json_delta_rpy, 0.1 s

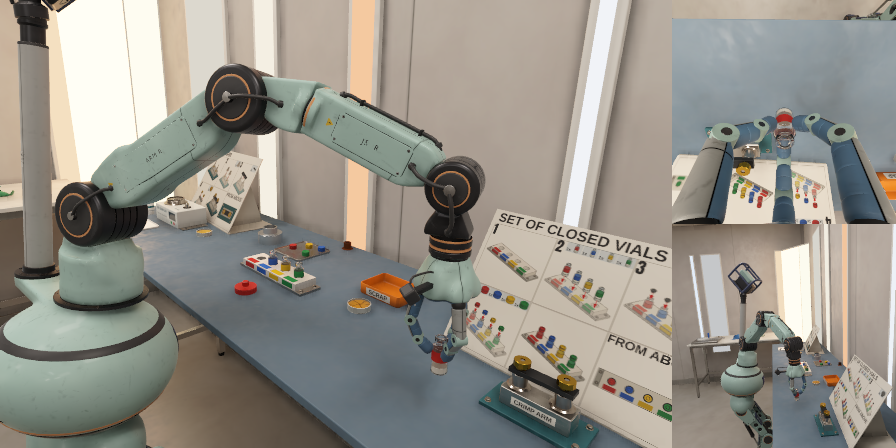R 216 -600 126, 1 0 -100, 58 81 0, 21, tips 0 -18 146, 16 10 146, -16 9 147. Base. Camera -341 -869 491, 72 63 -28, 66 -75 2

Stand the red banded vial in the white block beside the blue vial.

{"arm": {"position": {"x": 6.8, "y": 21.6, "z": 2.8}, "grip": 0.04}}
